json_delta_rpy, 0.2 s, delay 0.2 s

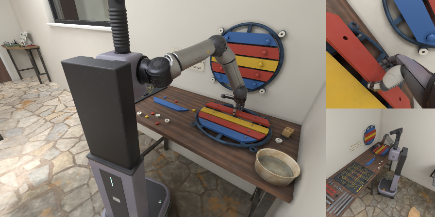R 459 -506 60, 0 0 -100, 97 -25 0, 53, tips 13 7 105, 17 72 105, 3 72 105, -11 73 102. Base. Camera -509 -429 594, 79 35 -51, 40 -92 0

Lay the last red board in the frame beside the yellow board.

{"arm": {"position": {"x": -0.2, "y": -0.4, "z": -2.5}, "grip": 0.48}}
